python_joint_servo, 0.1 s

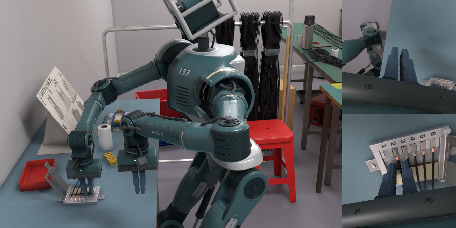R joints 74 4 -93 70 -104 85 -5, 473 20 803, -3 -8 -100, 95 -30 0, 11. L joints 103 70 -107 130 91 -84 -47, 339 266 933, -1 0 -100, 96 -30 -1, 5. Torso joints 375. Base. Camera 542 1271 1598, -27 -88 -39, -95 31 -4
right.servo_j([1.293, 0.066, -1.627, 1.222, -1.815, 1.491, -0.083])
right.gripper.move(0.011)
left.servo_j([1.803, 1.217, -1.864, 2.276, 1.586, -1.469, -0.825])
left.gripper.move(0.005)
torso.move(0.375)
base.move(0.000, 0.000, 0.000)

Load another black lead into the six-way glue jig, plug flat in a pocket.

right.servo_j([1.303, 0.071, -1.622, 1.233, -1.810, 1.501, -0.079])
right.gripper.move(0.017)
left.gripper.move(0.007)
